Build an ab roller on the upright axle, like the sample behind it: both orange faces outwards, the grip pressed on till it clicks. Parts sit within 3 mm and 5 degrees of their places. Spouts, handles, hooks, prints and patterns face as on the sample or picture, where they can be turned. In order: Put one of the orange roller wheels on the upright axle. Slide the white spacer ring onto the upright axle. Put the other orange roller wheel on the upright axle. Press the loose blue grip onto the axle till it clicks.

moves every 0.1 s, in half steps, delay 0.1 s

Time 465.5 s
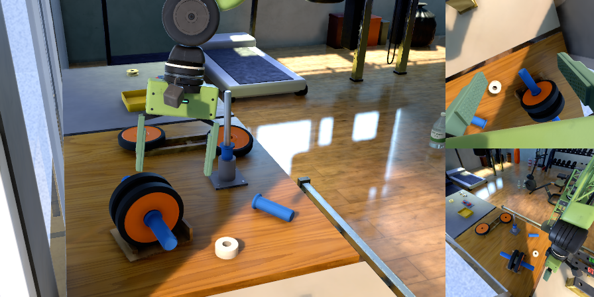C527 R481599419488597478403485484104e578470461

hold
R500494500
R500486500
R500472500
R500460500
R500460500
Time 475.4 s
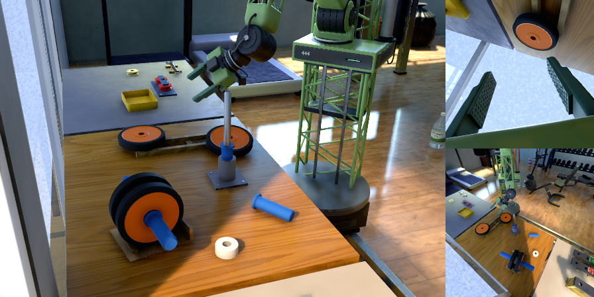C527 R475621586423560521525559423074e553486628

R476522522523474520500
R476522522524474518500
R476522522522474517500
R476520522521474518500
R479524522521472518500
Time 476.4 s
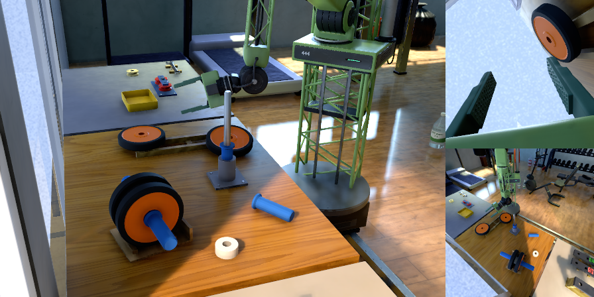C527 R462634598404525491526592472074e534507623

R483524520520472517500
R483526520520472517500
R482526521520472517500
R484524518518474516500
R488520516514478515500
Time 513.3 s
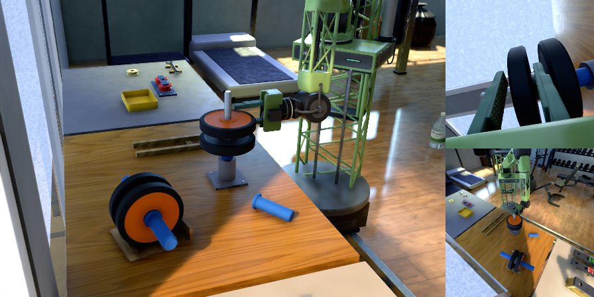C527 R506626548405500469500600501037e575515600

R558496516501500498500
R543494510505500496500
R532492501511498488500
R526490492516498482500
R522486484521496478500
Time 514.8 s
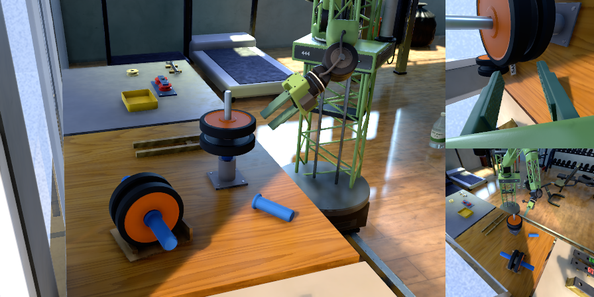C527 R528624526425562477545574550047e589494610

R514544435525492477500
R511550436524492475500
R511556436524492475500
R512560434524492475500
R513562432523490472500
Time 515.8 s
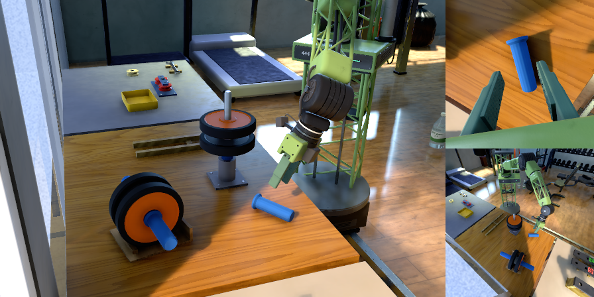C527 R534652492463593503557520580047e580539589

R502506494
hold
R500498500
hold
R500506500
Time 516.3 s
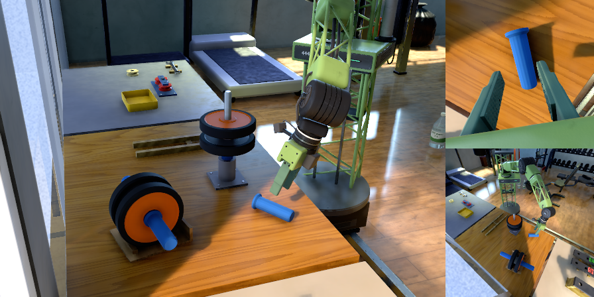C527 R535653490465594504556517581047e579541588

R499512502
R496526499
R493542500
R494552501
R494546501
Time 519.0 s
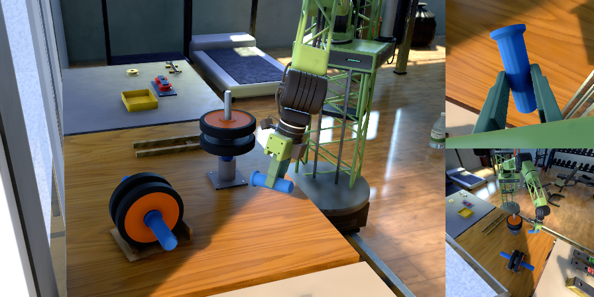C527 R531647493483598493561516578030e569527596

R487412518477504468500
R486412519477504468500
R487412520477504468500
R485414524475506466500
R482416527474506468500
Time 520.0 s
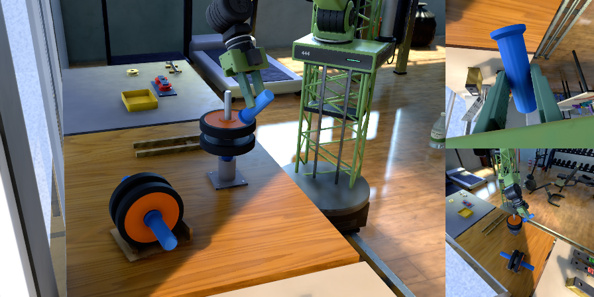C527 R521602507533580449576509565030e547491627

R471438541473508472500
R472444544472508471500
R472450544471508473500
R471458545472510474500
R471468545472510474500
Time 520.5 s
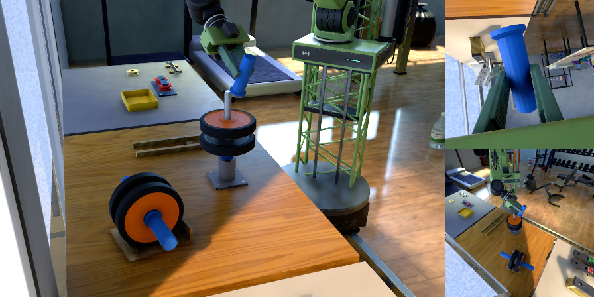C527 R514587519545554429583505556030e538483641

R471484545472510477500
R470498543476510479500
R477508533482508484500
R485514524486504489500
R493522512492502494500
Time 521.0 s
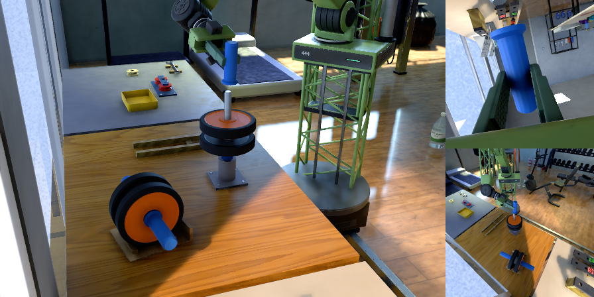C527 R507584529546530416588500548030e530484645

R496526505
hold
hold
R502500501
hold
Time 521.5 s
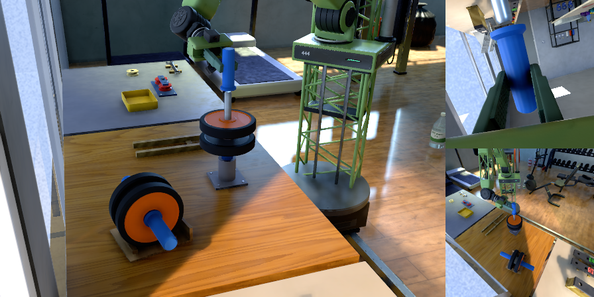C527 R506588530546526415588500547030e527487644

hold
hold
R500500500
R500504500
R500508500
R500510500
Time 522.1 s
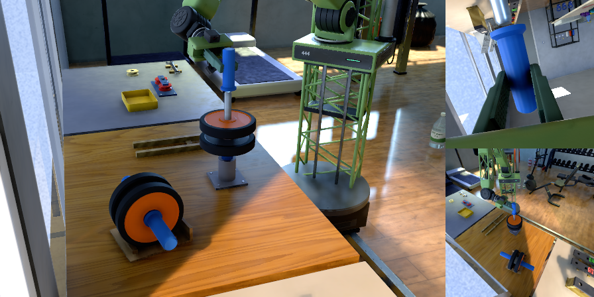C527 R506589531546526415588500547030e527488644

R500510500
R500510500
R500510500
R500510500
R500508500
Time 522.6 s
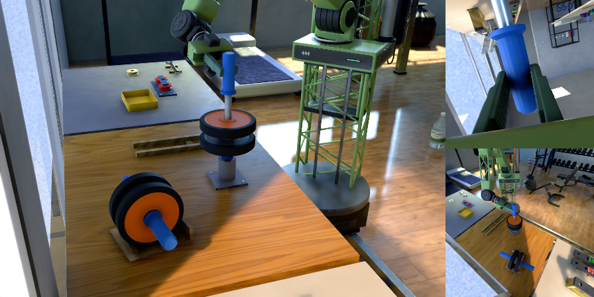C527 R506591531546526415588500547030e527489643

hold
hold
hold
R500508500
R500518500
R500532500
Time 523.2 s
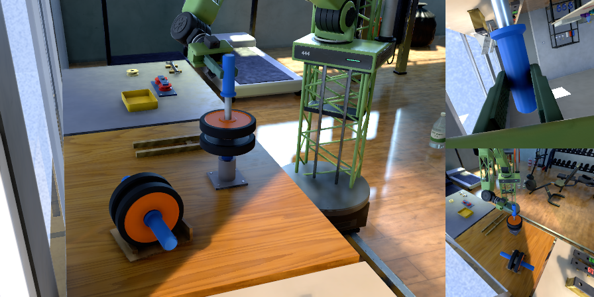C527 R506594531546526415588500547030e526491642

R500542500
R500548500
R500548500
R500542500
R500534500
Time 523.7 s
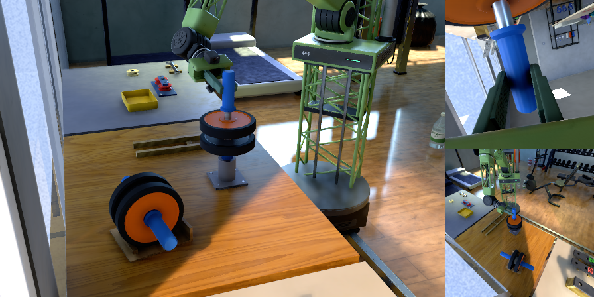C527 R506604531546526415588500547030e523497639

R500526500
R500518500
R502516501
R500520500
hold
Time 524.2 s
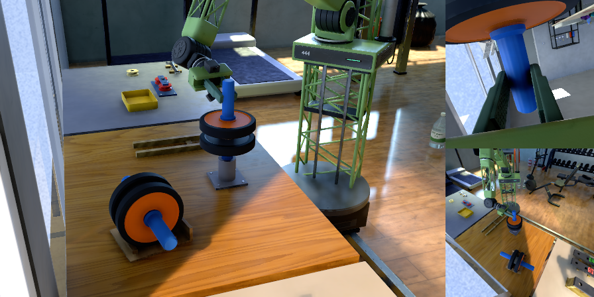C527 R506609531546525415588500547030e521501637

R501520498
hold
hold
R501512498
R501506498
R501500498
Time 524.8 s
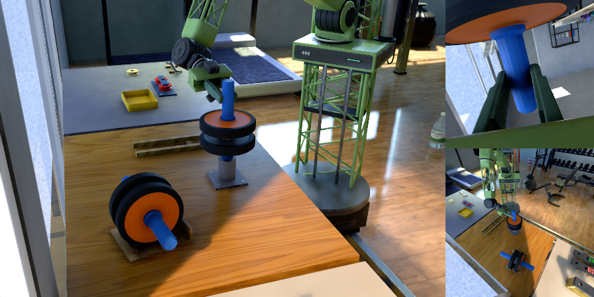C527 R506609531546524415588500547030e521501637

R500494500
hold
hold
R500496500
hold
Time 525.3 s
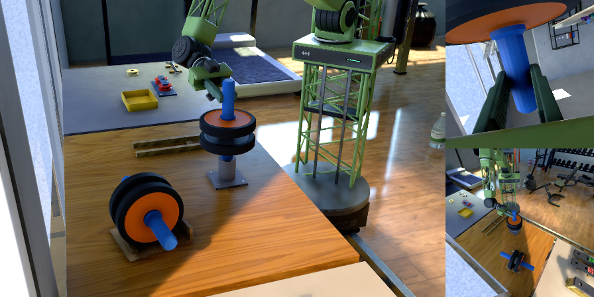C527 R506609530546526415588500547030e522500638

hold
R500502503
R500506503500500500530
hold
R500502500
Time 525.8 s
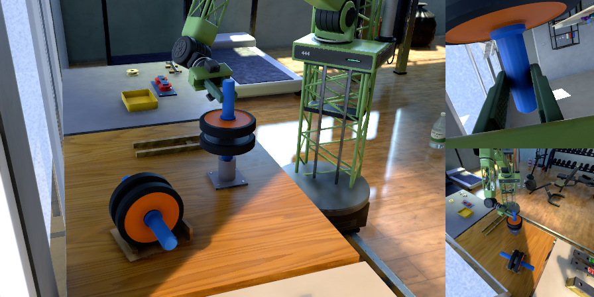C527 R506609531546525415588500547033e522500637

hold
hold
hold
hold
R495498506
R491494516
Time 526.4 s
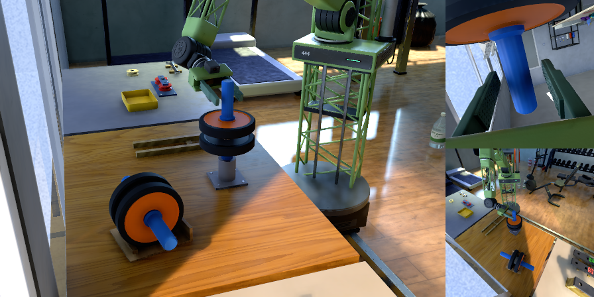C527 R506609531546526415588500547060e522500637

R484490531
R477486543
R469478557
R465472566
R469472561
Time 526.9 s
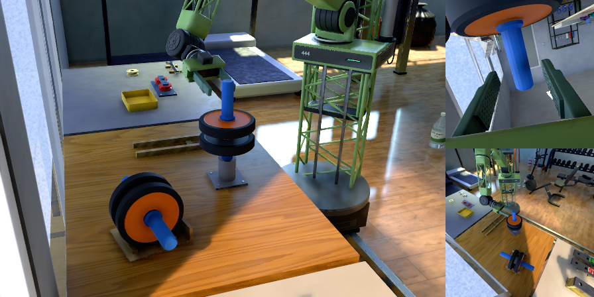C527 R500605542546526415588500547060e518496644

R474478548
R481486531
R490490520
R496494509
hold
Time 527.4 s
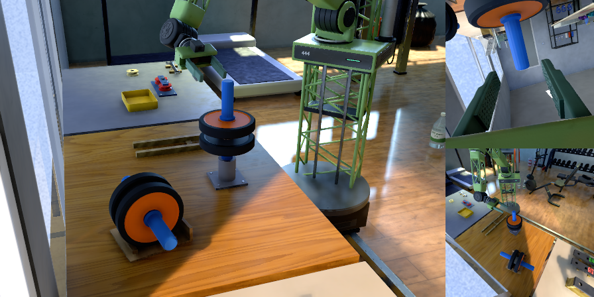C527 R495600552546526415588500547060e515491653

hold
hold
hold
hold
hold
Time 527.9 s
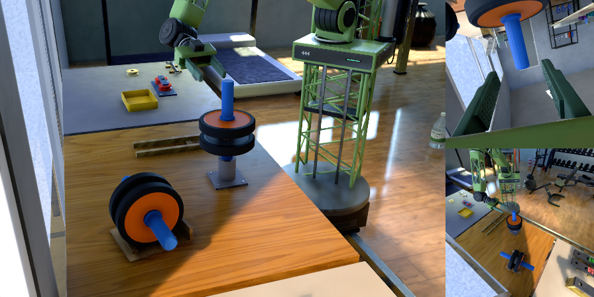C527 R495600552546526415588500547060e515491653

hold
hold
hold
hold
hold
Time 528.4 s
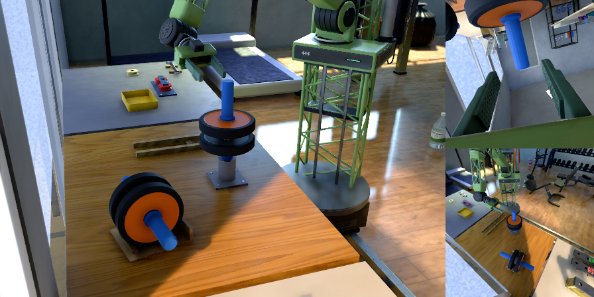C527 R495600552546526415588500547060e515491653

done
